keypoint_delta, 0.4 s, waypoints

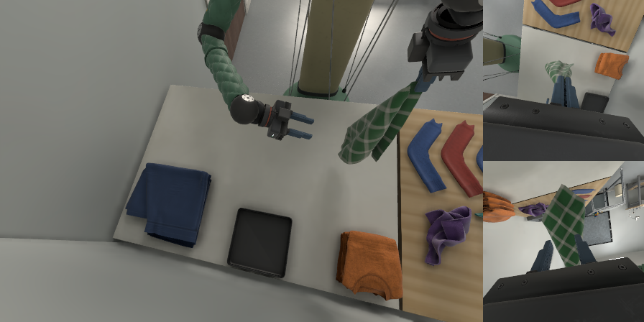R 126 652 349, 93 31 -20, 21 0 98, 43. L 310 415 307, 20 98 -4, -21 0 -98, 2. Base. Camera 881, -12 93 36, 99 13 0

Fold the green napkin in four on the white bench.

R499500511496500493501500492 L493500496507500509502500501 B500500500
